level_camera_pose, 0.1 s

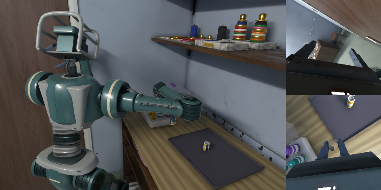R 185 525 972, 42 91 1, 2 0 -100, 30. L -564 215 1144, -87 44 -22, 35 87 36, 110. Base. Camera 667, 0 36 93, 100 -1 0
R546631493542591501502500400030 L359554536413544478535587536110 B500500500

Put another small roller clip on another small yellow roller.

R540627505542591504509500400025
